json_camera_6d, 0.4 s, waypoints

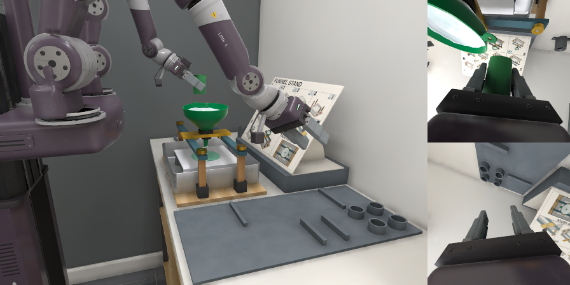R 240 -5 664, 76 58 30, -49 19 85, 50. L -47 -209 1027, 79 60 13, 0 -21 98, 52. Base. Camera 406, -1 -96 -30
{"right": {"position": [0.240, -0.005, 0.664], "rotation": [-0.436, 0.792, -0.427, -0.486, 0.193, 0.853], "gripper": 0.050}, "left": {"position": [-0.047, -0.209, 1.027], "rotation": [-0.616, 0.770, 0.168, 0.000, -0.213, 0.977], "gripper": 0.052}, "base": [0.000, 0.000, 0.000]}

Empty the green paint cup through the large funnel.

{"right": {"position": [0.239, -0.005, 0.664], "rotation": [-0.436, 0.792, -0.427, -0.485, 0.193, 0.853], "gripper": 0.050}, "left": {"position": [-0.047, -0.241, 1.134], "rotation": [-0.546, 0.836, -0.044, -0.430, -0.235, 0.872], "gripper": 0.048}, "base": [0.000, 0.000, 0.000]}
